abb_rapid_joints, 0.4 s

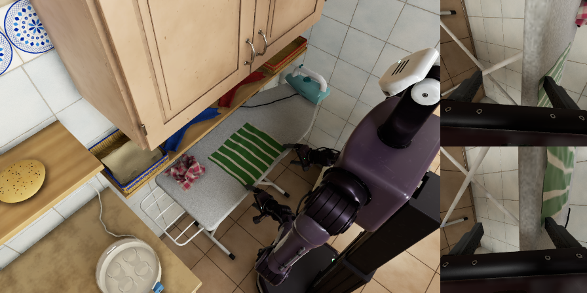R joints -8 45 -60 85 37 -11 -41, 397 -247 846, 82 8 -57, 56 5 82, 101. L joints 8 26 -85 78 50 -26 -47, 392 62 847, 81 -15 -57, 56 -11 82, 100. Torso joints 945. Base. Camera 51 623 2140, 40 -42 -81, -74 -67 -2
T_ROB_R: MoveAbsJ [-7.7,44.6,-60.4,84.9,36.9,-11.2,-40.9], vmax, fine, tool0;
T_ROB_R: g_MoveTo 100.5;
T_ROB_L: MoveAbsJ [8.1,26.2,-85.5,78.4,49.5,-25.6,-46.9], vmax, fine, tool0;
T_ROB_L: g_MoveTo 99.8;
Set_torso [944.7];
Set_base [0.0,0.0,0.0];

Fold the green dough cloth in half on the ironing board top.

T_ROB_R: MoveAbsJ [-8.0,44.7,-60.5,85.1,36.8,-11.5,-41.0], vmax, fine, tool0;
T_ROB_R: g_MoveTo 100.2;
T_ROB_L: MoveAbsJ [7.9,26.4,-85.4,78.6,49.2,-25.7,-46.7], vmax, fine, tool0;
T_ROB_L: g_MoveTo 99.6;
Set_base [0.0,0.1,0.0];
